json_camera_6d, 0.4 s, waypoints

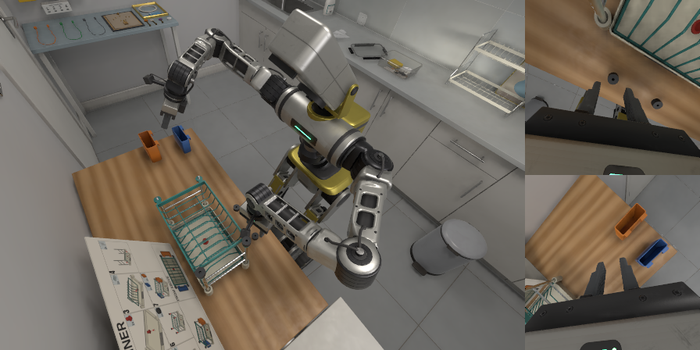R -346 -190 868, -48 54 69, -3 -80 60, 26. L -22 186 835, -6 60 79, -78 -52 33, 42. Base. Camera 852, 7 -60 -79
{"right": {"position": [-0.346, -0.190, 0.868], "rotation": [-0.874, -0.271, -0.402, -0.031, -0.796, 0.604], "gripper": 0.026}, "left": {"position": [-0.022, 0.186, 0.835], "rotation": [-0.616, 0.602, -0.507, -0.785, -0.522, 0.334], "gripper": 0.042}, "base": [0.000, 0.000, 0.000]}

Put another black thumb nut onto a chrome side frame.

{"right": {"position": [-0.346, -0.190, 0.869], "rotation": [-0.875, -0.270, -0.402, -0.031, -0.797, 0.604], "gripper": 0.026}, "left": {"position": [-0.027, 0.221, 0.883], "rotation": [-0.623, 0.599, -0.503, -0.779, -0.532, 0.331], "gripper": 0.042}, "base": [0.000, 0.000, 0.000]}
